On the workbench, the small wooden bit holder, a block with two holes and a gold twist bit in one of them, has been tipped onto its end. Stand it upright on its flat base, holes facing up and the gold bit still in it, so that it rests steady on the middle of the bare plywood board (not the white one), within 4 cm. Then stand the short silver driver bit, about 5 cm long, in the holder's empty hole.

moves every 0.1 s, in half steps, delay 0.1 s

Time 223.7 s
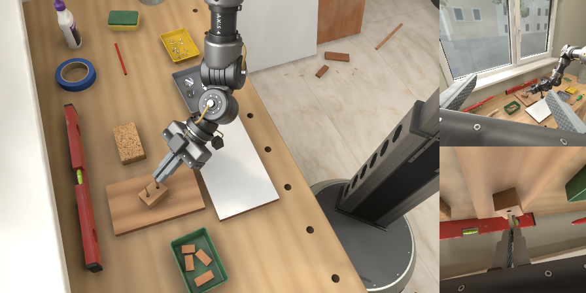C559 R466687335436558449563500422005e502592403 L619566268403507524525527593110e745555229

R500508498
R500510500
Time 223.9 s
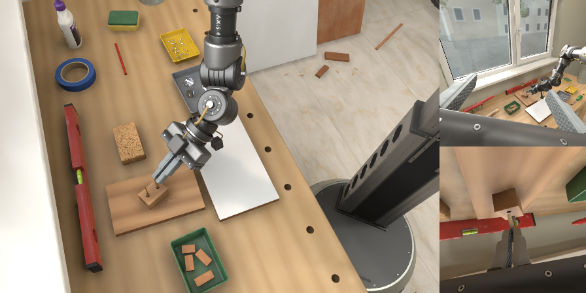C559 R466688335437558449563500422005e502592403 L619566268403507524525527593110e745555229

R500512500500500502500
R500512500
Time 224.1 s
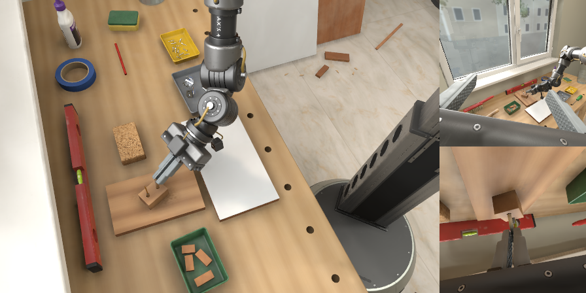C559 R466689335436558449563500422005e503593402 L619566268403507524525527593110e745555229

R502512500
R500510500
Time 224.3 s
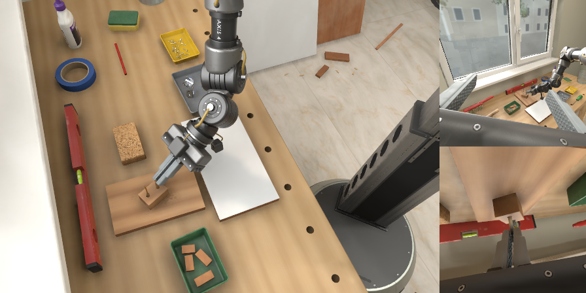C559 R466690335436557448563500422005e503595402 L619566268403507524525527593110e745555229

R500510500
R500510500
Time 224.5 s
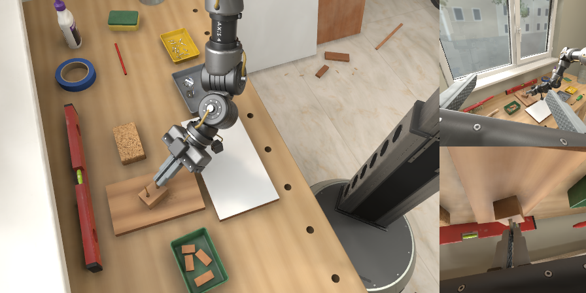C559 R466691335436557448563500422005e503596402 L619566268403507524525527593110e745555229

R502510500
R502510500
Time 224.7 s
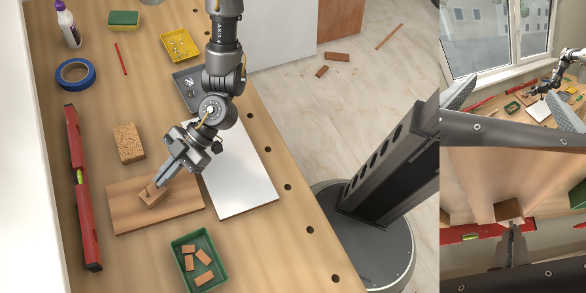C559 R466692335436557448563500422005e503597402 L619566268403507524525527593110e745555229

R500510500
R500510500
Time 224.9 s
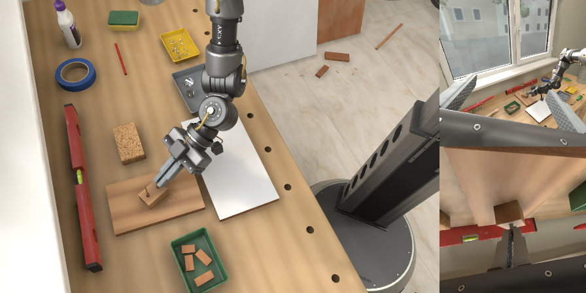C559 R466693335436557448563500422005e503598401 L619566268403507524525527593110e745555229

hold
hold
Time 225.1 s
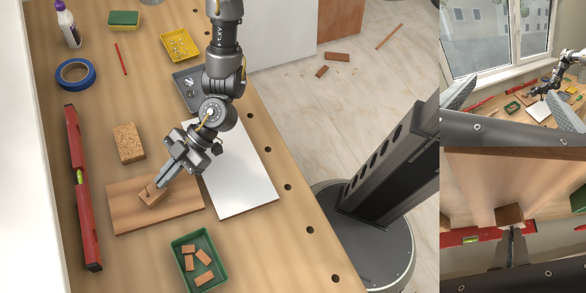C559 R466694335436557448563500422005e503598401 L619566268403507524525527593110e745555229

hold
R500500500500500500510
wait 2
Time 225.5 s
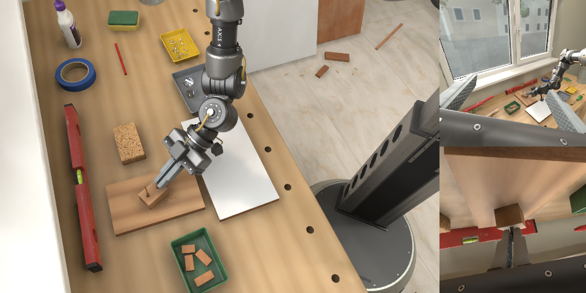C559 R466694335436557448563500422005e503599401 L619566268403507524525527593110e745555229

hold
hold
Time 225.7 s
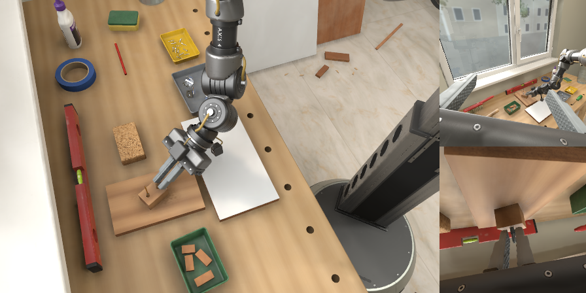C559 R466694335436557448563500422015e503599401 L619566268403507524525527593110e745555229

hold
R504496503
R509488508
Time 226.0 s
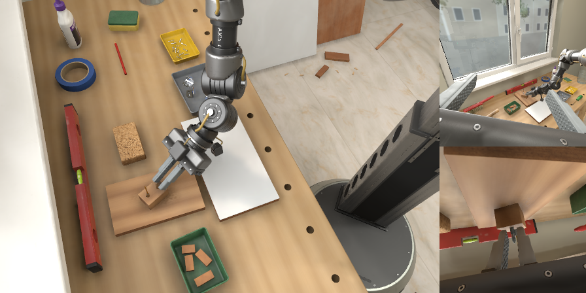C559 R466694335436557448563500422015e503599401 L619566268403507524525527593110e745555229

R517476516500500500506
R528458524
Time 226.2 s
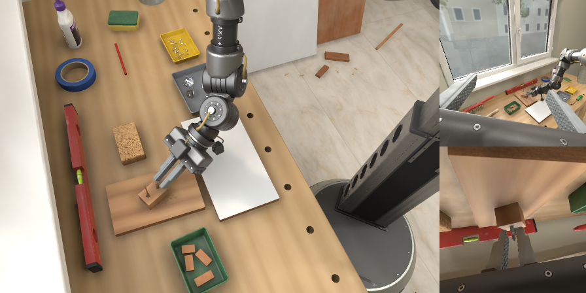C559 R467693336436557448563500422015e503598402 L619566268403507524525527593110e745555229

R539440532500500500531
R546420537
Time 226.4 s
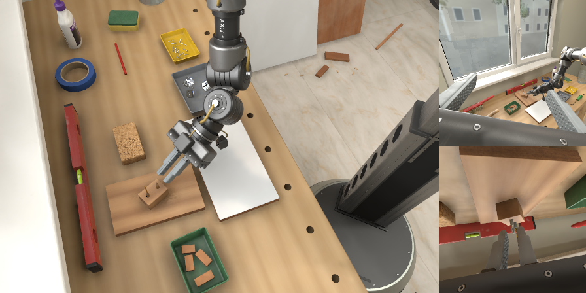C559 R471687339436557449563500422030e503592404 L619566268403507524525527593110e745555229

R544414535500500500530
R535426527
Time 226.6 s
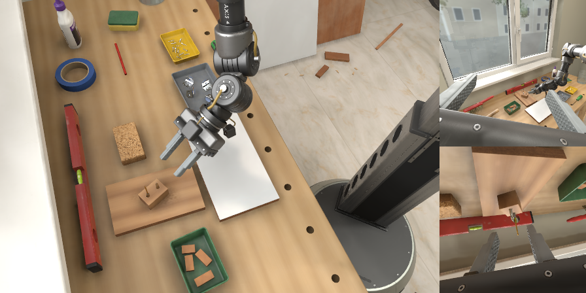C559 R474681342436557449563500422052e503588405 L619566268403507524525527593110e745555229

R525448519
R511474508
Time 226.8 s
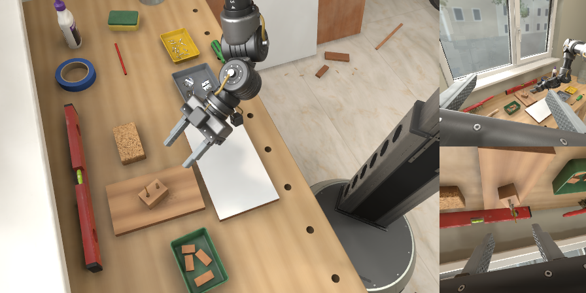C559 R478674344436557449563500422060e502581406 L619566268403507524525527593110e745555229

R501492504
hold
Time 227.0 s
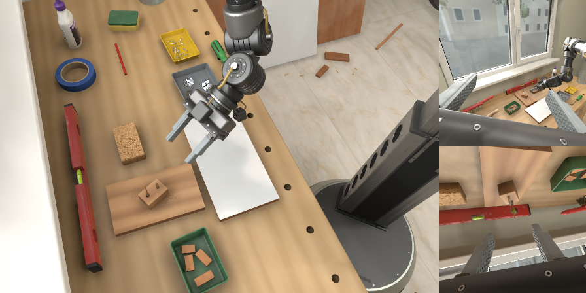C559 R478672345436557449563500422060e502578406 L619566268403507524525527593110e745555229

R500500500
hold
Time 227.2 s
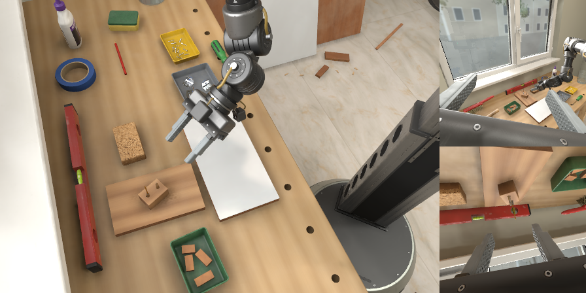C559 R478672345436557449563500422060e502578406 L619566268403507524525527593110e745555229

hold
hold
hold
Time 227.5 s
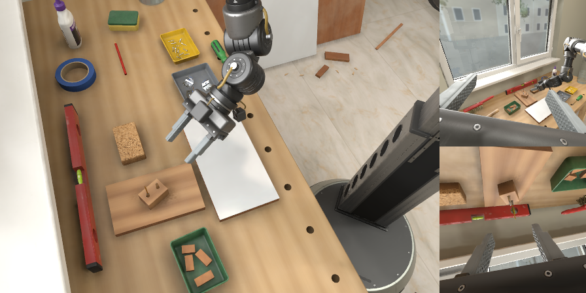C559 R478672345436557449563500422060e502578406 L619566268403507524525527593110e745555229

hold
hold
